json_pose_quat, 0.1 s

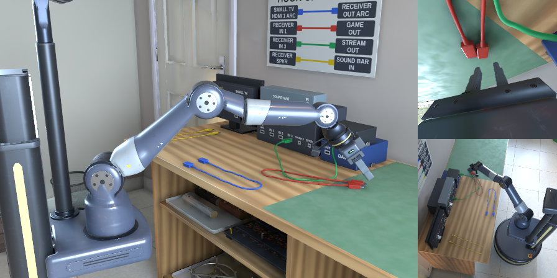R 767 -293 39, 54 -28 -79, 46 89 0, 30. Base. Camera -114 -1179 478, 38 89 -27, 92 -40 -1
{"arm": {"position": [0.767, -0.293, 0.039], "rotation": [0.315, 0.222, 0.920, -0.078], "gripper": 0.030}, "base": [0.000, 0.000, 0.000]}

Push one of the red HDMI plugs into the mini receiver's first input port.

{"arm": {"position": [0.767, -0.296, 0.022], "rotation": [0.296, 0.259, 0.915, -0.088]}}
